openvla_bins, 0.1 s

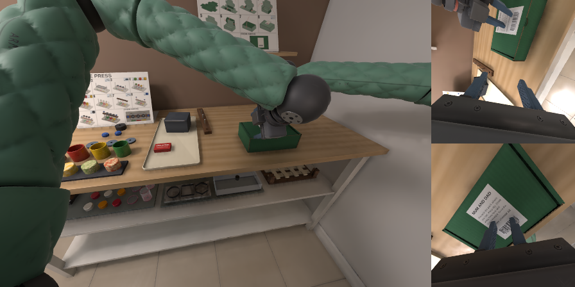R 250 -85 648, 0 82 57, 90 25 -36, 28. L 134 -60 474, -12 10 99, 10 99 -9, 66. Base. Camera 1237, 0 -82 -57

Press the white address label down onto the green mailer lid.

130 134 124 128 128 128 65 128 128 128 128 128 128 152 128 128 128
